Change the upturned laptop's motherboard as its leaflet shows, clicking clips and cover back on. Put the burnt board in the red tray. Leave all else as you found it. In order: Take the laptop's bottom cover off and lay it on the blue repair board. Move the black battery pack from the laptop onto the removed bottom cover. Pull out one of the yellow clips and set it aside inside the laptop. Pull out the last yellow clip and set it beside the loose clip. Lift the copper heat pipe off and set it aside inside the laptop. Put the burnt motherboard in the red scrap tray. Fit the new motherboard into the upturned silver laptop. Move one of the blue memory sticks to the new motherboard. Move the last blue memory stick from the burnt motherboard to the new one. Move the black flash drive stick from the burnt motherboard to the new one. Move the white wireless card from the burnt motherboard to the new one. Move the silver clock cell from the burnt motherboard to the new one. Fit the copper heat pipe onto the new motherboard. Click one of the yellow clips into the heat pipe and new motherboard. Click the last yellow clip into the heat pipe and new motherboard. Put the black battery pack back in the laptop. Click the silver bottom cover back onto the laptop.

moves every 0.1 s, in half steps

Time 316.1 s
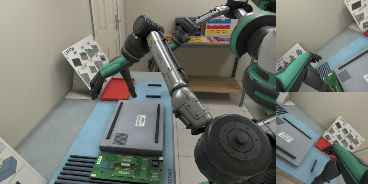C528 R529587470500600500401500513096t515488623i521606624m504606625r487607622l472604602e623523516 L481572385499600500599501487096t515512623i521394624m504394625r487393622l472396602e536560310

hold
B500498501
B499491504
B498482508
B497473513
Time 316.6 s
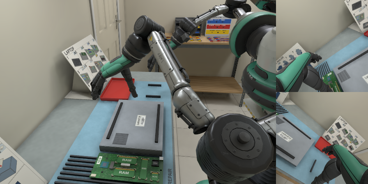C528 R529587472500600501401500511096t515488623i521606624m504606625r487607622l472604602e622523519 L482572386499600501599501489096t515512623i521394624m504394625r487393622l472396602e538560312

B496465517
B496458520
B495452523
B495448525
B495445526
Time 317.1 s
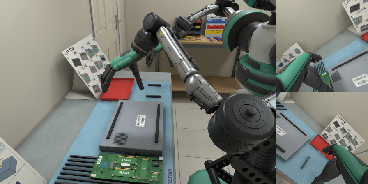C528 R528587488500600500400500504096t515488623i521606624m504606625r487607622l472604602e618523540 L488572399499600500600501496096t515512623i521394624m504394625r487393622l472396602e548560328

B495443527
B495443527
B495446526
B495450524
B495454522
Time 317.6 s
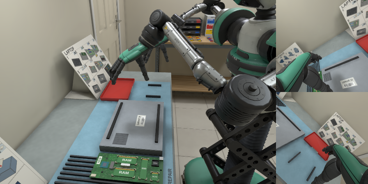C528 R524587507500600500400500494096t515488623i521606624m504606625r487607622l472604602e609523566 L493572414499600500600501505096t515512623i521394624m504394625r487393622l472396602e559560349

B496460519
B497468515
B498476511
B498485507
R501498494 L501500494
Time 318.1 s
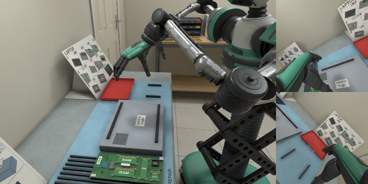C528 R522587516500600500400500490096t515488623i521606624m504606625r487607622l472604602e604523580 L494572422499600500600501510096t515512623i521394624m504394625r487393622l472396602e565560361

hold
hold
hold
hold
hold
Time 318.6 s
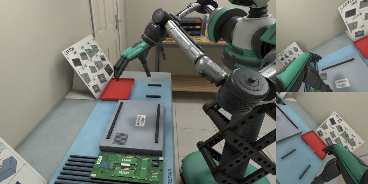C528 R522587515500600500400500490096t515488623i521606624m504606625r487607622l472604602e604523580 L495572421499600500600501510096t515512623i521394624m504394625r487393622l472396602e565560360

hold
hold
hold
R498500501
R495500507498504501500e501510504
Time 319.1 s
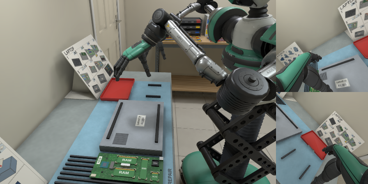C528 R522587515500600500400500490096t515488623i521606624m504606625r487607622l472604602e604523580 L495572421499600500600501510096t515512623i521394624m504394625r487393622l472396602e565560361

R489500512496508501500e502524509
R481500518493514501500e501544514
R474504521490518500500e493564513
R468510521488522502500e487580513
R464518513487522500500e476590509
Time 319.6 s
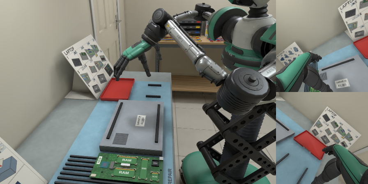C528 R516589519499600492400499505096t515488623i521606624m504606625r487607622l472604602e603535583 L495572421499600500600501510096t515512623i521394624m504394625r487393622l472396602e565559361

R462522497487520497500
R458526480491516495500e440596486
R457528460493512495500e429590475
R458524441496508495500e416574463
R459518427502504496500e408560453
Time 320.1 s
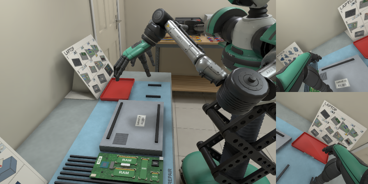C528 R506595510503599485401505516096t515488623i521606624m504606625r487607622l472604602e588558579 L495572421499600500600501510096t515512623i521394624m504394625r487393622l472396602e565560361

R463508419506500498500e406544444
R469500417510498500500e410530439
R477494421514498502500e418514440
R482490430515496503500e429502444
R486488442514496504500e444492453
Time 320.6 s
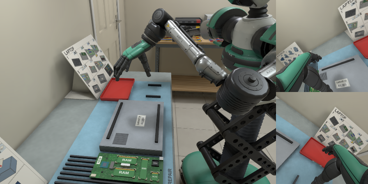C528 R499595491502600496401503515096t515488623i521606624m504606625r487607622l472604602e566565564 L495572421499600500600501510096t515512623i521394624m504394625r487393622l472396602e565560361

R490490459509498505500e461494465
R496492475507500505500e477496478
R498496488
hold
hold
hold
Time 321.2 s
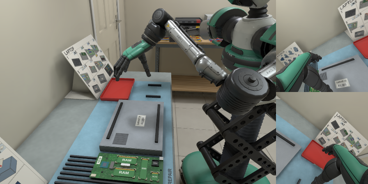C528 R498593486500600500401500514096t515488623i521606624m504606625r487607622l472604602e560564559 L495572421499600500600501510096t515512623i521394624m504394625r487393622l472396602e565560361

R500510500e501526494 L500510500e496524508
R500528500502498499500e500568487 L498528501e491560518
R499548498e496600480 L498548501500500497500e486590524
R497556500e496610480 L497556500e484598525
R497552500e495606478 L498552501e486596524
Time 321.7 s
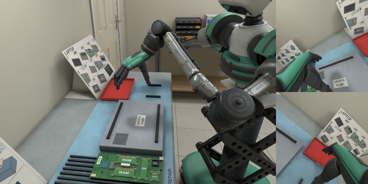C528 R498604486501600500401501514096t515488623i521606624m504606625r487607622l472604602e560581555 L494582421501600501599499510096t515512623i521394624m504394625r487393622l472396602e563575364

R500540500e494600477 L501540502e483588524
R503522500500500503500e489590473 L504522502500500503500e479576528
R503504500e494564474 L503504500e484550525
Re498530481 Le494520515
hold
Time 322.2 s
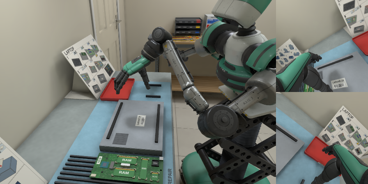C528 R498607486500600500401500514096t515488623i521606624m504606625r487607622l472604602e558599549 L494586421499600501599501510096t515512623i521394624m504394625r487393622l472396602e559591370

hold
L503502500
L500502500
Li499500500m500508500r500502501
Li497500500m500530494r500525500l501510505
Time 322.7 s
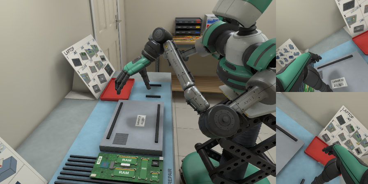C528 R498608486500600500401500514096t515488623i521606624m504606625r487607622l472604602e559599549 L495586421500600500599500510096t515512623i521394624m504398625r488394622l472396602e559590370

Li495500500m501553474r501555484l504540505
Li495500500m502552453r502560458l507562484
Lm502532456r502540445l506553458
Lr501514461l503526457
Lr501502483l500504471
